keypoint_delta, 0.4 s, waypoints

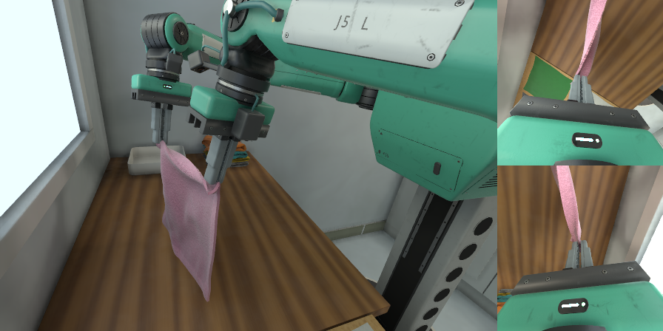R -179 171 494, -5 97 -22, -77 -18 -61, 5. L -38 164 323, -23 97 -1, 74 18 64, 2. Base. Camera 1227, 3 41 91, 100 -8 0

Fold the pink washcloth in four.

R509537507495501497489497492 L510538505491499491498500496
